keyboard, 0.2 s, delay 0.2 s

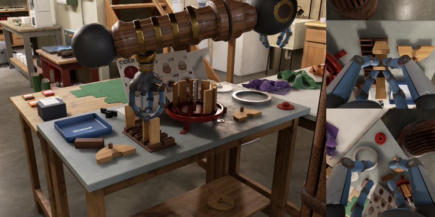R 524 278 1616, 0 100 0, -78 0 -63, 70, tips 0 -45 179, 44 0 179, 0 44 179, -44 0 179. L -66 481 1205, 0 100 0, -19 0 -98, 20, tips 0 20 178, 20 1 177, 0 -19 177, -20 0 177. Camera 605, 0 35 94, 100 1 0

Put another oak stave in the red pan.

L> x20 thumb 0 -12 -7 index -18 0 -11 middle 0 17 -11 ring 17 -1 -12
